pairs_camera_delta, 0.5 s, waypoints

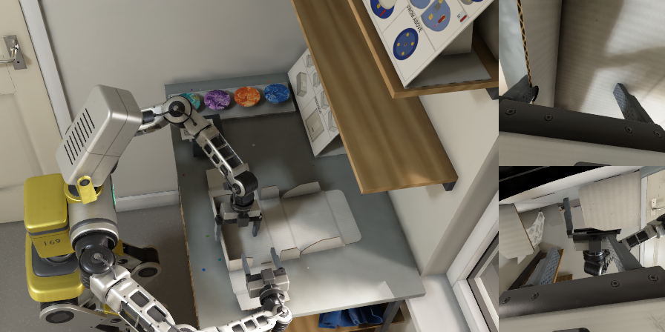R 27 259 1765, -25 -71 66, -97 17 -18, 76. L -40 210 1875, -13 76 64, 95 -8 29, 108. Base. Camera 2433, 4 -61 -79

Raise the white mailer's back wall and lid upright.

R: position x=+83 y=+15 z=+28 rotation rx=-7.6 ry=+1.5 rz=-1.7 | L: position x=-1 y=+9 z=+12 rotation rx=-0.5 ry=-1.7 rz=+2.1 grip=+2 | base forward=+0 left=+0 turn_left=+0.0
